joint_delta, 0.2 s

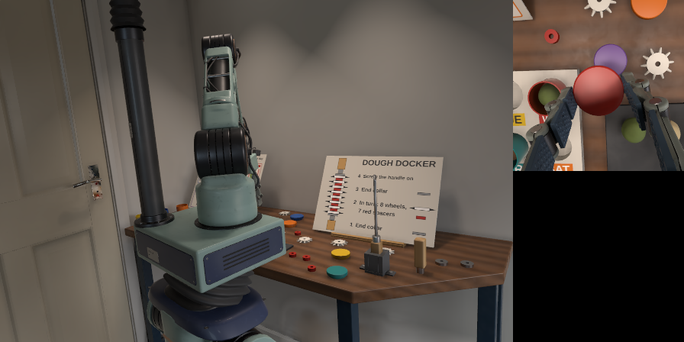R joints -50 41 -3 96 -8 33 34, 441 411 132, 20 7 -98, 34 -94 0, 56. Torso joints 391. Base. Camera -416 -619 472, 65 74 -17, 74 -67 -8

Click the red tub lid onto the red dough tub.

R455533498443504525541492 B500500500
